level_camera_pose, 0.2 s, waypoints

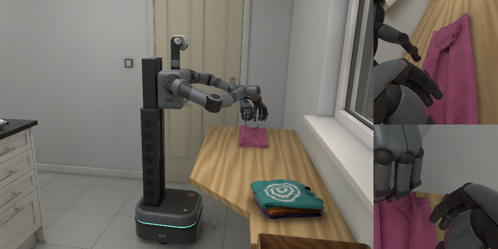R 478 514 2070, -6 100 -6, 72 8 69, 42, tips 17 17 124, 26 76 125, 6 76 125, -15 77 121. L 413 538 2178, 2 99 -10, -31 10 95, 39, tips 16 -19 124, 26 -74 125, 6 -74 125, -15 -75 121. Base. Camera 614, 0 26 97, 100 0 0
R619629767494600494572508569042t500500500i500500500m500500500r500500500 L603634794502599490469510595039t500500500i500500500m500500500r500500500 B500500500

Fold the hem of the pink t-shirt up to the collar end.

R623629772496600495562507578042 L603635795501599490480510597039m500501500r500501500
